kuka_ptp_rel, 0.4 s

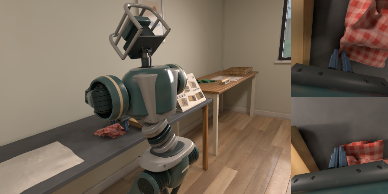R joints 79 37 -103 118 -109 77 -99, 363 -113 823, 4 1 -100, -5 100 0, 2. L joints 81 -19 -105 36 -84 78 58, 506 -117 828, -4 0 -100, -4 100 0, 10. Torso joints 381. Base. Camera -569 630 1336, 68 -69 -25, -73 -68 -8

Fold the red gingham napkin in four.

R: PTP_REL {A1 0.47, A2 2.02, A3 0.08, A4 1.24, A5 0.13, A6 -0.07, A7 -0.92}
R: GRIP(29.2)
L: PTP_REL {A1 -0.23, A2 -2.62, A3 0.27, A4 -4.00, A5 0.24, A6 0.68, A7 -1.39}
L: GRIP(30.3)
